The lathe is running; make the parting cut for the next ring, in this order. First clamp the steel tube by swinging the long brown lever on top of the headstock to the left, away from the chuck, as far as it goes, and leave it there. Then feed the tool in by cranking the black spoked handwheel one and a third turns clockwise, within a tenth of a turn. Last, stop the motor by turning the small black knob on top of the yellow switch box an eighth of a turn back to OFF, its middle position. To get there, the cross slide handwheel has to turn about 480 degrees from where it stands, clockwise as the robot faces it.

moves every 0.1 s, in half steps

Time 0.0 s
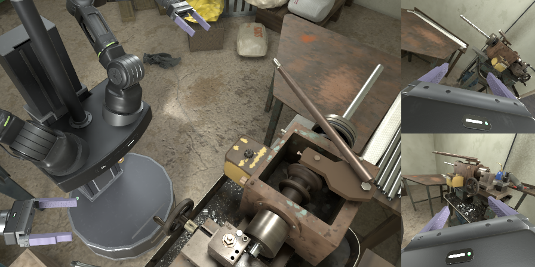C554 R413703327596522514522465409110e319641381 L499704528570533437447466423110e387665520

R502500498 L502500498
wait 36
R502500500500500500460 L502498498500500500460
R510498501504504504460 L505492490502502500460
R522498502507508509460 L510482479506502500460
R534498505513512513500 L519468463510504501460
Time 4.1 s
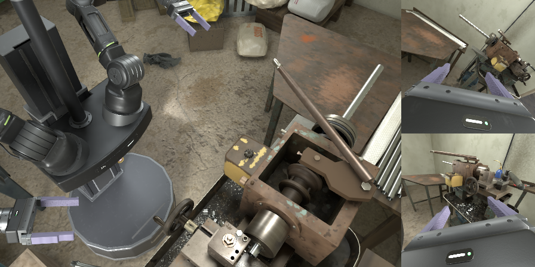C554 R416703327596525512520468407103e320641383 L500702526570534437446467422097e387663519

R542496505517516515460 L526458450514508499460
R544496505519518515460 L535452438518510499460
R540498505519518517460 L539450431520512499500e515466481
R538500503519518517468 L542450425522512498500e517468483
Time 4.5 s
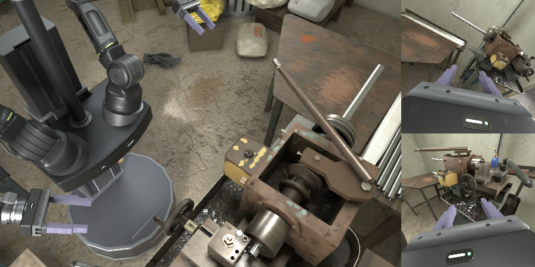C554 R424702328593536504511483402067e322639389 L507692513565542437441477423061e390655514

R538500505517518517500 L542452425522512498500e521466482
R538502503517518517500 L542454425524514498500e527464484
R536502503519518517500 L544456425524514498500e533464484
R536502503519520515500 L548456425524514498500e539464485
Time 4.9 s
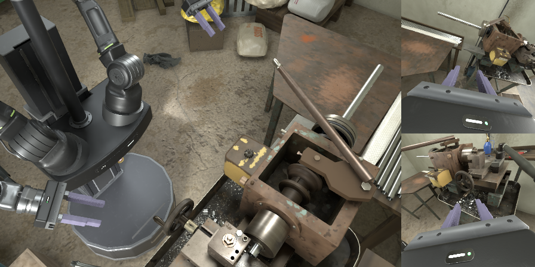C554 R433703329588548498499497400044e326636392 L516682497560553440433492426048e396647510

R534502503519520515500 L548458423524514498500e543466485
R534504503519518517500 L546460423524514498500e545466483
R534504503519518517500 L548462423526514498500e550466480
R534504503519518517500 L548466423526514498500
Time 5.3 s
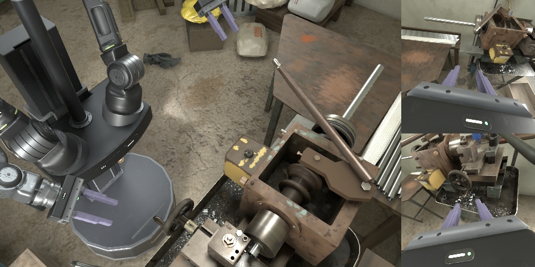C554 R440703330580559493484510402044e332633393 L527674480554564446425507434048e407639506

R532506502519518517500 L548466423524514498500
R532506502519518517500 L550468424524514498500
R534508503519518517500 L550470424524514498500
R534508503519518515500 L552470424524512498500
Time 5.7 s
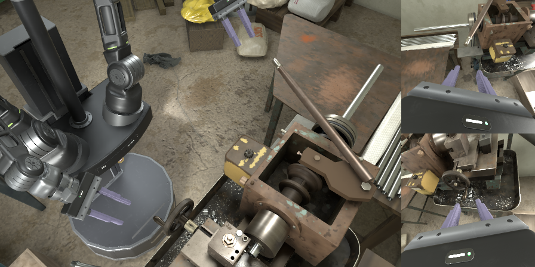C554 R448705331570571492469520407044e342629391 L537667464549574453419520445048e421632499

R534510505519518515500 L552472424522512498500
R534512505519518517500 L552476424520512498500
R534514503519518517500 L554480426520512498500
R530516502517516515500 L545490435516510497500
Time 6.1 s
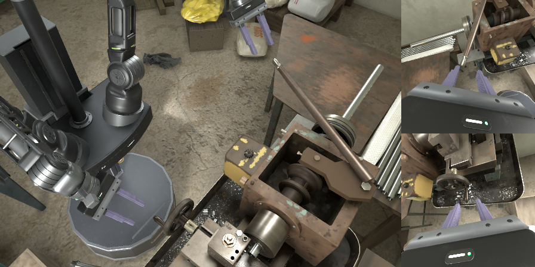C554 R455708332559580494454528416044e351626384 L549662447546580462414529457048e439629491

R526516502513516513500e538496469 L536496449512506497500
R522516504511514511500e545494487 L529500462510504497500
R518516501511512509500e550494502 L524506474508504499500
R512516503510508507500e544496507 L515508483
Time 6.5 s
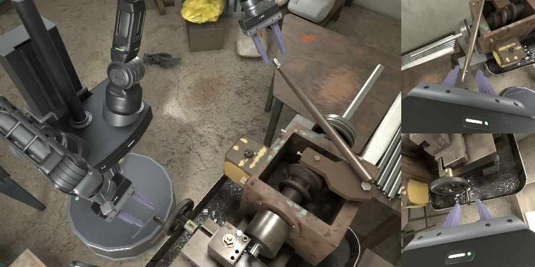C554 R461712332551586496442531424044e360625380 L557662438545583467413533463048e449629486

R504510502e524498506 L507504492502502498500
hold
hold
hold
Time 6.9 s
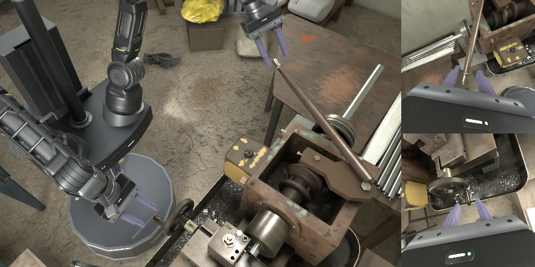C554 R462713332550587497441532426044e363625381 L558663437545583468413534465048e450630485

hold
hold
L496496502
R496498502 L494496502
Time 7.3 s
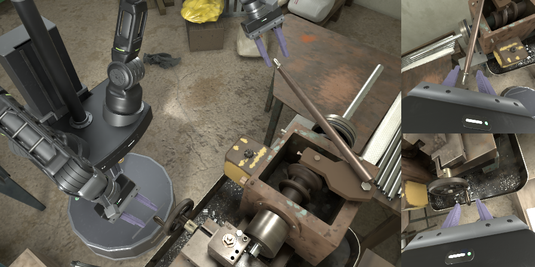C554 R462713332550587497441532426044e363625381 L558663437545583468413534464048e450630485

hold
hold
hold
R504510500 L504508498
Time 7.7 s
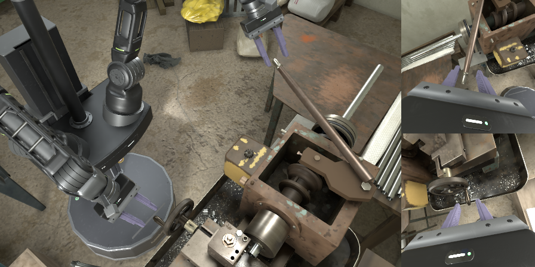C554 R461713332550587497441532426044e363625381 L557663437546583468413534464048e449630485

R512522499e513502483 L510518495
R520536498e526502476 L517530489
R528546498e542502479 L523540486
R532554498e563502495 L527546482
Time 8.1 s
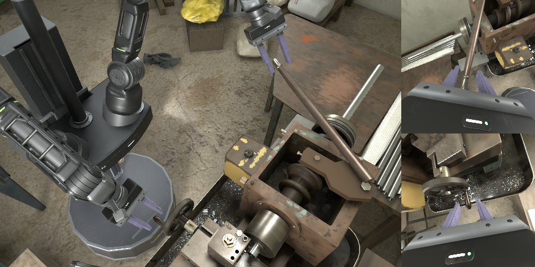C554 R466720332550587497441532426044e369625377 L561669434545583468413534464048e452630484

R534556501e574506508 L529548482
R526544500e562508509 L523538488
R516528499 L513522493
R506514500 L502508496
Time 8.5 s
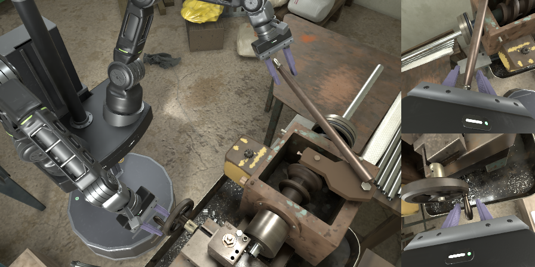C554 R472730332550587497441532426044e382627378 L567678431545583468413534464048e457631482

hold
hold
R498498502500500500460 L498498500500500500460
R498498502500500500460 L498498500500500500460
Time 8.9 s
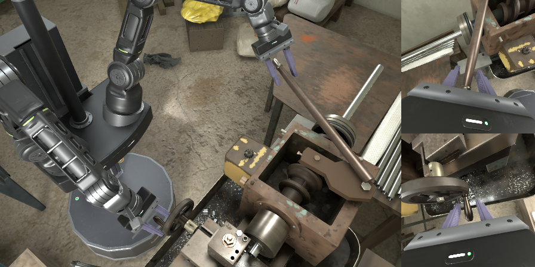C554 R473731332550587497441532426044e382627378 L567678431545583468413534464048e457631482

R498498500500500500460 L496498500500500500460
hold
R498498500500500500465 L498496500500500500460
hold
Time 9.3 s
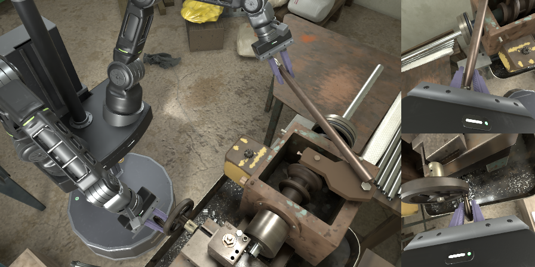C554 R473731332550587497441532426017e382627378 L567678431545583468413534464022e457631482

hold
R498498502
hold
L508498505500504500500
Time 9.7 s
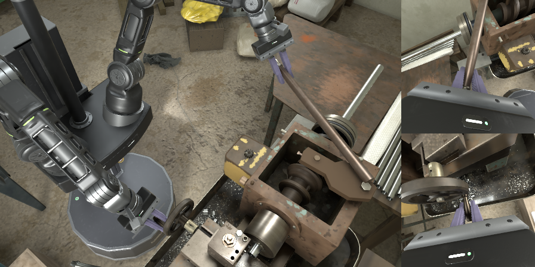C554 R473731331550587497441532426016e382627378 L567678431545583468413533464021e457631482

L519498507500508500500
L535498513500510498500
L551498518500514498500
L561498521500516498500
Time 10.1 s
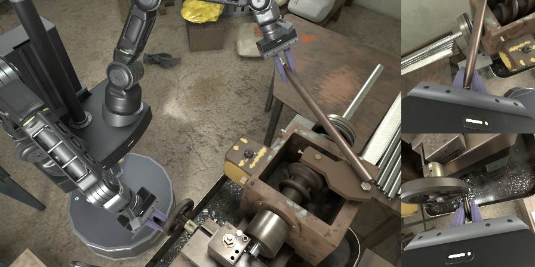C554 R473731331550587497441531426016e383627378 L571678433542583465411533469021e462633480

L555498516500516498500
L543498511500512498500
L535498509500510496500
L530498506500508496500
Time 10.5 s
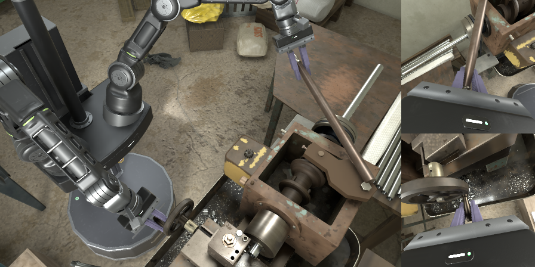C554 R473731331550587497441532426016e382627378 L582678435538583460408533479021e474639476

L522498506500506498500
L512498505
hold
hold
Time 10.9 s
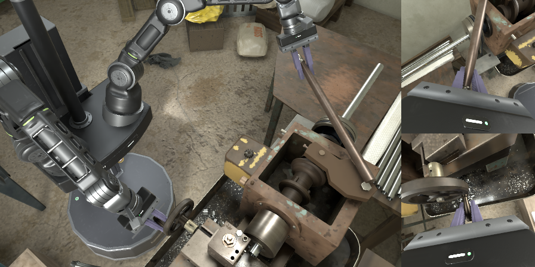C554 R473731331550587497441532426016e383627378 L584678435538583459407532481021e477642475

hold
hold
Le509508513
Le511512519
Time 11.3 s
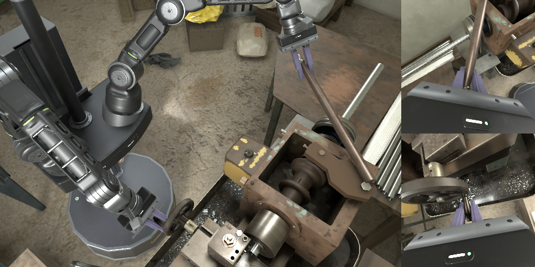C554 R473731331550587497441532426016e383627378 L584678435538583459407532481021e477642476

Le511512517
Le513514517
Le513514517
Le513516517
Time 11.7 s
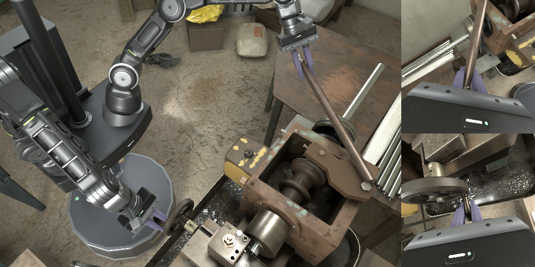C554 R473731331550587497441532426016e383627378 L584678435538583460407532481021e478644480

Le515516517
Le515518517
Le515518515
Le515520515
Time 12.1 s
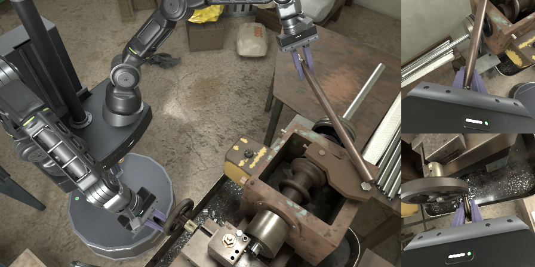C554 R473731331550587497441532426016e383627378 L584678435538583460407532481021e480646484

Le517522517
Le519524517
R502502504 L508498503500502498527
R505508510 L506498502
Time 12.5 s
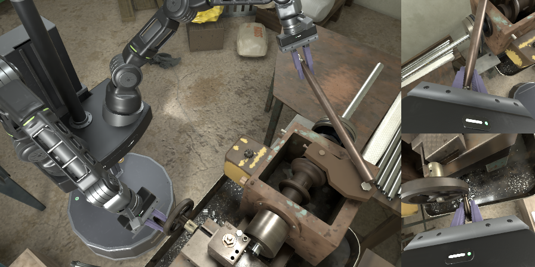C554 R473731331550587497441532426016e383627378 L584678435538583460407532481021e482649487

R512514521e521502518 L506500500
R522520532e536504533
R531516542e539506543 L504500500
R536504551e542508557
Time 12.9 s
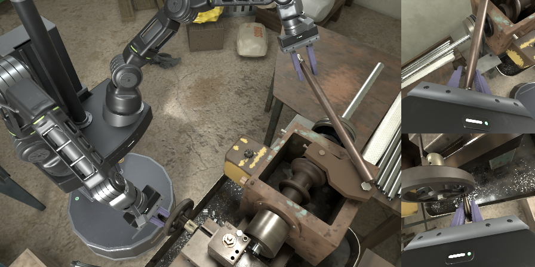C554 R476735336550587498441532426017e388628382 L585679435538583460408533481038e483649487

R538484551e533508563
R538468549
R531456542 L494492504
R524450532e506504553 L492486505
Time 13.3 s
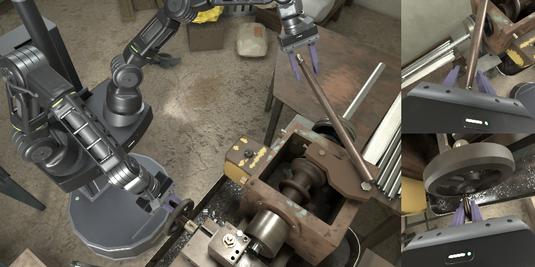C554 R483732345550587498441532426017e393629392 L585679436538583460408533481048e482649487

R516442523e504506554 L487476509e498498504
R507440511e499506544 L481466515e494496506
R498438500e499506540 L473456516
R491438489e496504532 L463442515500498500500
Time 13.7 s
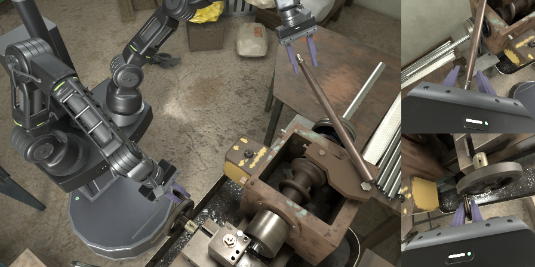C554 R486720348550587498441532426017e393630402 L581672438538583459408533481048e480647488

R482446477 L450440504498492502500
R472452466 L435448487496486504500
R463462453 L428464471494482506500
R458482447 L429484455493480508500
